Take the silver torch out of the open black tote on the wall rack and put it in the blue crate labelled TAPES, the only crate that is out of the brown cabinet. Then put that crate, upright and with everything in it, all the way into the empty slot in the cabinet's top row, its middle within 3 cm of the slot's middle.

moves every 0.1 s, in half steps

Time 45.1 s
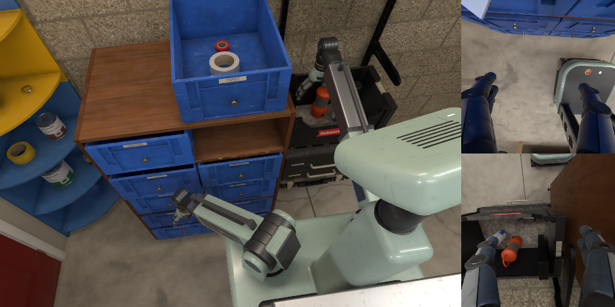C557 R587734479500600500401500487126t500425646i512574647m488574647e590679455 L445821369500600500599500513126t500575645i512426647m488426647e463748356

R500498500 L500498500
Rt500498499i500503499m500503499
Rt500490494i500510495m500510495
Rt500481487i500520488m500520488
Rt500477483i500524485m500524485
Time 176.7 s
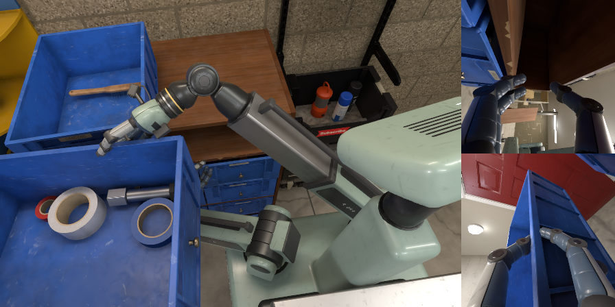C557 R435622332418534454510588547019t500490646i512510647m488542645e505616354 L471743393563485576478403499038t500528646i512473646m488473646e454741338

L551522510
R506492501483500508500
L514504503496504502500
L506500501498502502500
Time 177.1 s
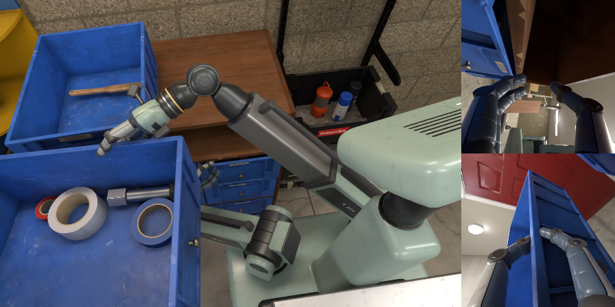C557 R436622332418533454509588547019t500490646i512510647m488542645e505617354 L477746394569490572480402506038t500528646i512473646m488473646e456741341

R504490502
R504490502485500507500
hold
L502496500
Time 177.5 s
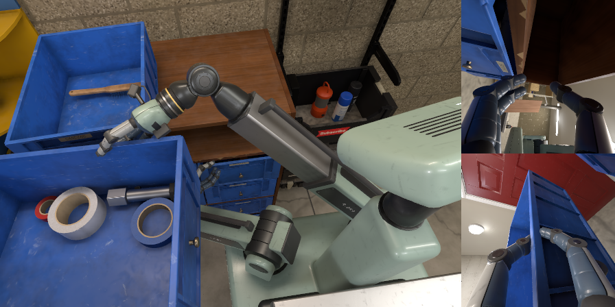C557 R435621332418533454509588547019t500490646i512510647m488542645e505617354 L478746394569491571480402506038t500528646i512473646m488473646e456741341

hold
hold
L502498502
hold
hold
L504498502
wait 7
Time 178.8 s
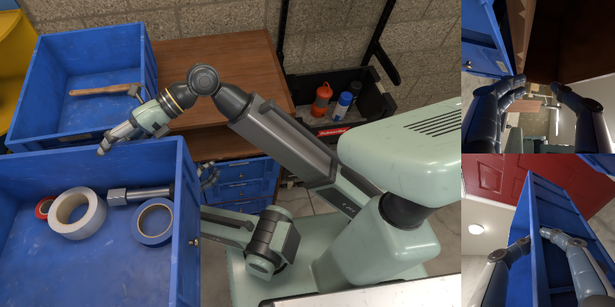C557 R436621332418533454509588547019t500490646i512510647m488542645e505617354 L478746394569491571480402506038t500528646i512473646m488473646e456741341

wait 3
R506492501
R506498501 L502504502
R506508501 L502514502
R504520502 L502526502
hold
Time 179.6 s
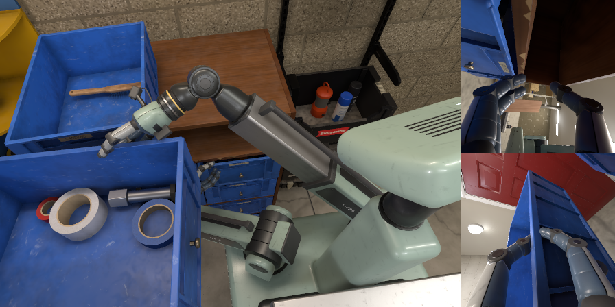C557 R436623332418533454509588547019t500490646i512510647m488542645e505619354 L477747394569490571480402506038t500528646i512473646m488473646e456742341

hold
Rt500525484i500477488 L504504500
L504500500
hold
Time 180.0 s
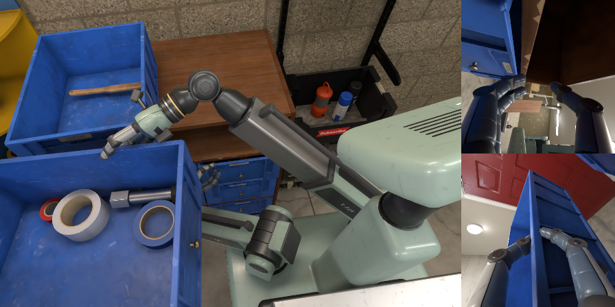C557 R436625332418533454509588547020t500490646i512510647m488543645e505620354 L478750394569490571480402506038t500528646i512473646m488473646e456744341

hold
hold
hold
hold
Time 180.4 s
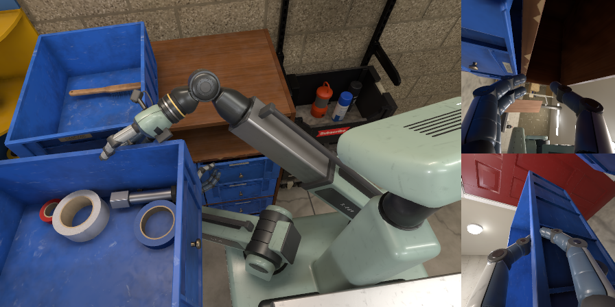C557 R436625332418533454509588547020t500490646i512510647m488543645e505620354 L478750394569491571480402506038t500528646i512473646m488473646e456744341

hold
hold
hold
hold
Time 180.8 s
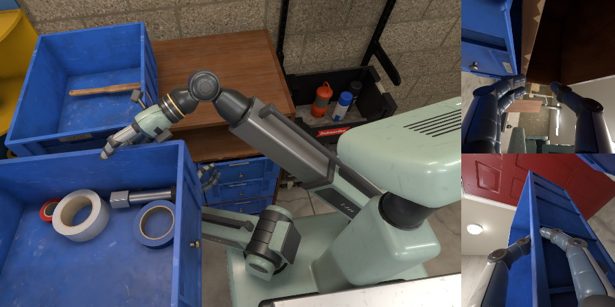C557 R436625332418533454509588547020t500490646i512510647m488543645e505620354 L478750394569491571480402506038t500528646i512473646m488473646e456744341

hold
R506490503
R506486503 L502492502
R506484501 L502490502
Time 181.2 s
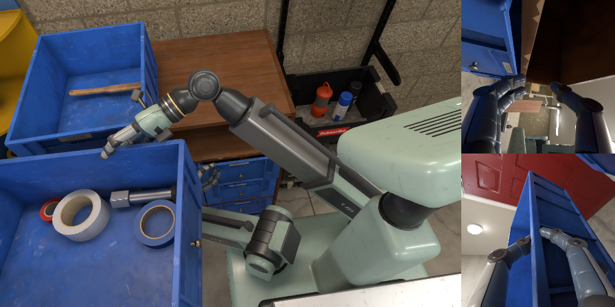C557 R436625332418533454509588547020t500490646i512510647m488543645e505620355 L478750394569491571480402506038t500528646i512473646m488473646e456744341

R504484502
R504486500
L504496500
hold
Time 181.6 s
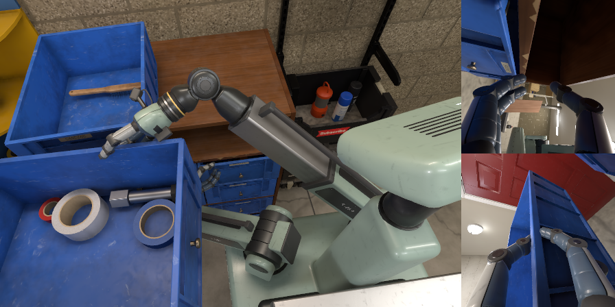C557 R436624332418533454509588547020t500490646i512510647m488543645e505619355 L478749394569491571480402506038t500528646i512473646m488473646e456743341

hold
L502506502
L502514502
L502514502
hold
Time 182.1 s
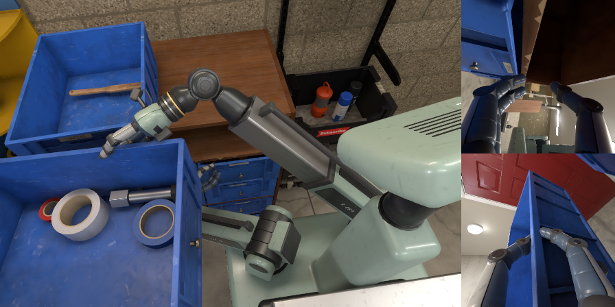C557 R436624332418533454509588547020t500490646i512510647m488543645e505619355 L478751394569490571480402506038t500528646i512473646m488473646e456744341

hold
hold
hold
L504500500
R504496502 L504504500
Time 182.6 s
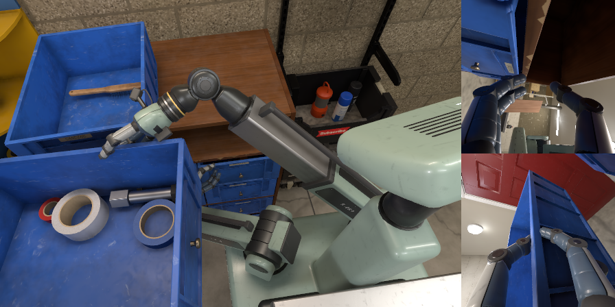C557 R436624332418533454509588547020t500490646i512510647m488543645e505619355 L478751394569491571480402506038t500528646i512473646m488473646e456745341

R504504502 L504512502
R504516502 L502522502
R506518501 L502524502
hold
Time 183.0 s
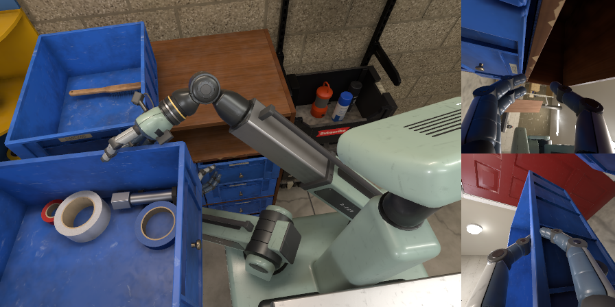C557 R436628332418533454509588547020t500490646i512510647m488543645e505622355 L478754394569490571480402506038t500528646i512473646m488473646e456747341

hold
hold
hold
hold
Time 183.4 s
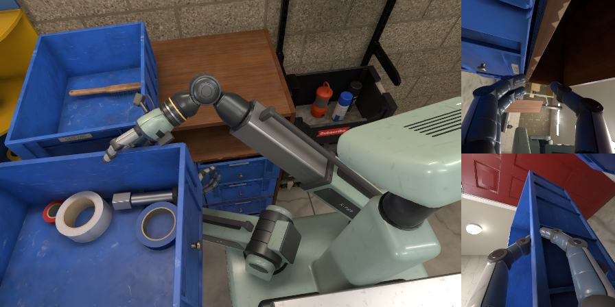C557 R436628332418533454509588547020t500490646i512510647m488543645e506623354 L478755394569490571480402506038t500528646i512473646m488473646e455748341

hold
hold
hold
hold
hold
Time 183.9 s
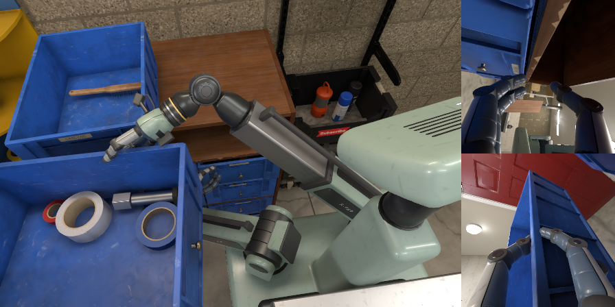C557 R436628332418533454509588547020t500490646i512510647m488543645e506623355 L478755394569491571480402506038t500528646i512473646m488473646e455748341

hold
R506492501
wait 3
R504490502
hold
L510490505500504502500
L523478510501508506500
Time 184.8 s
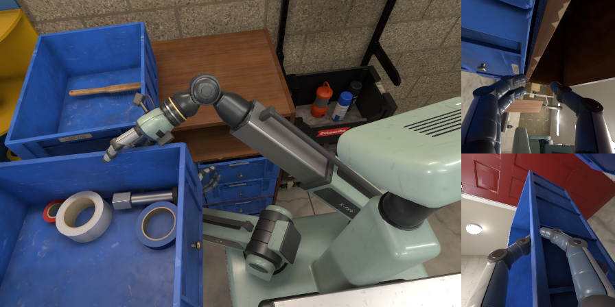C557 R436628332418533454509588547020t500490646i512510647m488543645e506623355 L478755394570491571480402506038t500528646i512473646m488473646e455748342

L541474515497516510500
L559478515491522511500
L573496512485528509500
L581514505476530506500
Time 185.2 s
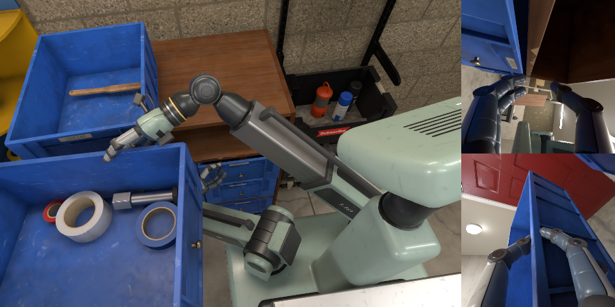C557 R436628332418533454509588547020t500490646i512510647m488543645e506623355 L485752396577497564486402512038t500528646i512473646m488473646e459743346

R506496503 L580530497470532505500
R506500505 L577540489466532505500
R509508509 L573546484464532507500
R509514511 L569548480463532509500
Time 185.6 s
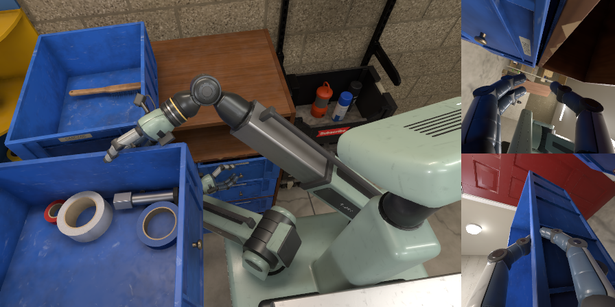C557 R436630333418533454509588547020t500490646i512510647m488543645e506624355 L498758394587508549492405530038t500528646i512473646m488473646e464742352

R509520515 L564550476463532509500
R511526517484502505500 L562550475463530509500
R512532521 L558550471463530511500
R512538523 L555550467463530511500
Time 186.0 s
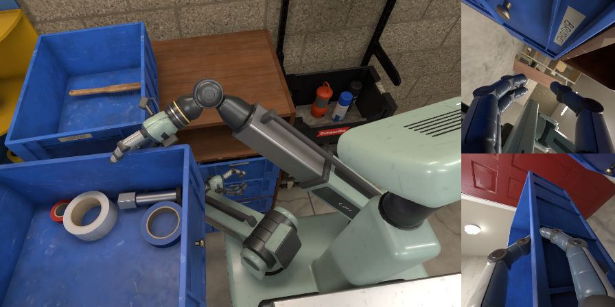C557 R437635335418533454510588547019t500490646i512510647m488543645e507628357 L508767390593520531502413549038t500528646i512473646m488473646e468742357

R512544525485502507500 L557548465463532513500
R514548525 L561546463465534513500
R514554527 L577542465469536509500
R517560529484502505500 L598536468476540504500
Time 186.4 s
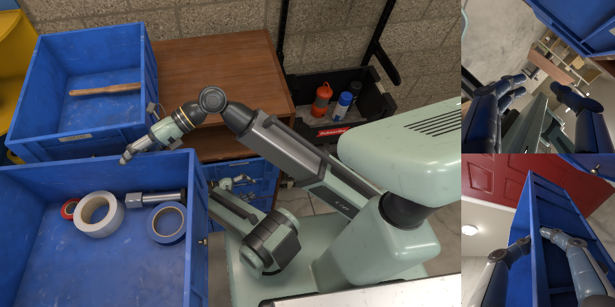C557 R438643339417533455510588547020t500490646i512510647m488543645e509636359 L517775384595530510517424563038t500528646i512473646m488473646e475744362

R517566531 L616532466482544500500
R517572531 L625530461484546495500
R515578531 L626528453486546495500
R513582531483500508500 L626526445485546493500
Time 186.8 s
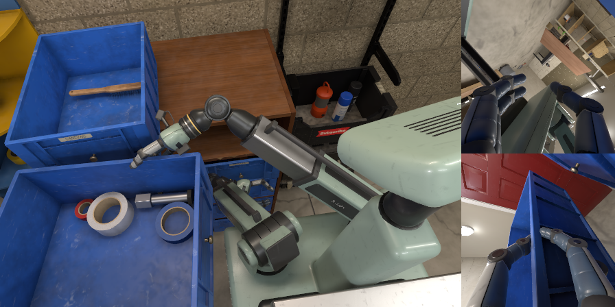C557 R440656344417534456511588547020t500490646i512510647m488543645e511647363 L535780378595528484532430564038t500528646i512473646m488473646e489749370

R513588529 L619522440488546495500
R512590525485498509500 L613520434488546495500
R512592523485496507500 L601516435490542497500
R510592521485494507500 L587512440494540497500
